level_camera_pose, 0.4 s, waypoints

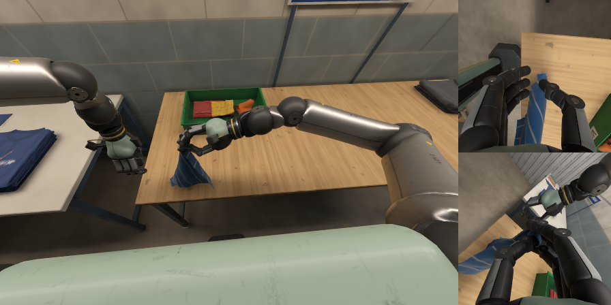R -133 367 283, -93 35 -8, -33 -75 57, 0, tips 0 -1 144, 23 -5 144, 0 12 150, -23 -5 144. L -326 479 272, 1 99 -14, -8 14 99, 14, tips 0 16 145, 23 -15 147, 0 -15 147, -23 -15 147. Base. Head -5 55. Camera 657, 0 82 57, 100 0 0
R467592321407535492467425557000t500500500i500500500m500500500r500500500 L419620318501599486492514599014t500500500i500500500m500500500r500500500 B500500500 E500500

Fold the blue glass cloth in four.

R467591321407535492467426558000t500509496m500484493 L418620318502599487492513599016t500502500i500499500
